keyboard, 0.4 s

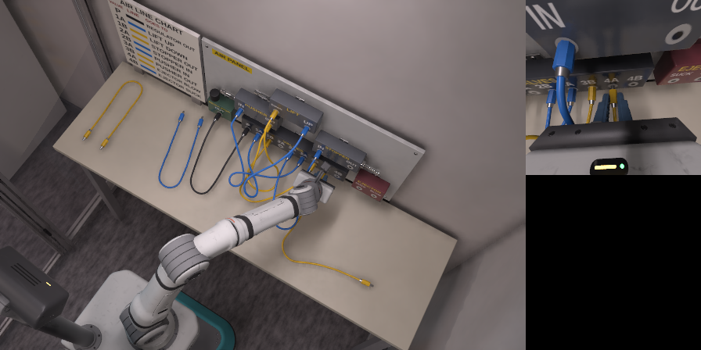R 240 1557 647, 34 72 60, 87 1 -50, 13. Base. Camera 2536, 4 92 39, 100 -4 0

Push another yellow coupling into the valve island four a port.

> d5 f1 w8 x13
